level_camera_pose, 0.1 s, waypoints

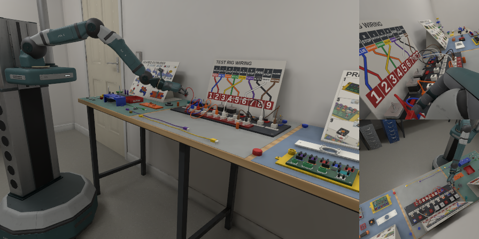R 35 200 1258, 65 51 56, 68 -5 -73, 3, tips 15 34 124, 16 60 126, 7 45 63. Base. Camera 297, 1 27 96, 100 -3 0
R509550564565551556568495427003t500500500i500500500m500500500 B500500500

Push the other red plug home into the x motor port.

R510555565567547558566497425000t501509497i501491497 B499500500
